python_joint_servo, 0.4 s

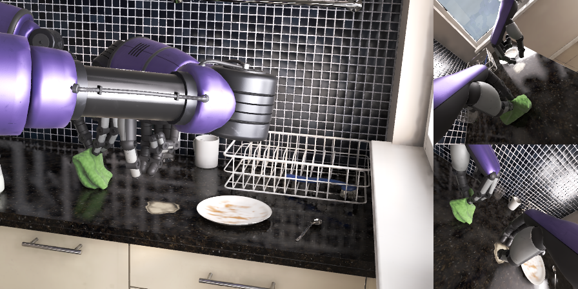R joints 84 5 -90 103 -132 76 -111, 627 204 112, 0 0 -100, 84 54 0, 24, tips 26 56 217, 41 107 219, 11 107 219, -17 70 116, -38 69 104. L joints -34 101 21 125 96 -33 -12, 589 450 115, 3 -3 -100, -68 73 -5, 0, tips 26 -66 218, 42 -91 219, 10 -93 220, -18 -75 98, -39 -73 89. Torso joints 506. Camera -12 -1170 614, 52 81 -27, 85 -53 4
right.servo_j([1.471, 0.085, -1.578, 1.794, -2.310, 1.328, -1.935])
right.gripper.move(0.024)
right.move_thumb(0.026, 0.056, 0.217)
right.move_index(0.041, 0.107, 0.219)
right.move_middle(0.011, 0.107, 0.219)
right.move_ring(-0.017, 0.070, 0.116)
right.move_little(-0.038, 0.069, 0.104)
left.servo_j([-0.592, 1.755, 0.372, 2.174, 1.684, -0.580, -0.215])
left.gripper.move(0.000)
left.move_thumb(0.026, -0.066, 0.218)
left.move_index(0.042, -0.091, 0.219)
left.move_middle(0.010, -0.093, 0.220)
left.move_ring(-0.018, -0.075, 0.098)
left.move_little(-0.039, -0.073, 0.089)
torso.move(0.506)

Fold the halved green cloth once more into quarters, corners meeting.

right.servo_j([1.471, 0.085, -1.578, 1.794, -2.311, 1.328, -1.934])
right.gripper.move(0.025)
right.move_thumb(0.027, 0.056, 0.217)
right.move_index(0.041, 0.108, 0.219)
right.move_middle(0.011, 0.106, 0.219)
right.move_little(-0.037, 0.068, 0.104)
left.servo_j([-0.536, 1.552, 0.361, 2.193, 1.635, -0.673, -0.306])
left.move_thumb(0.028, -0.091, 0.210)
left.move_index(0.039, -0.081, 0.216)
left.move_middle(0.010, -0.080, 0.214)
left.move_ring(-0.017, -0.076, 0.097)
left.move_little(-0.037, -0.072, 0.090)
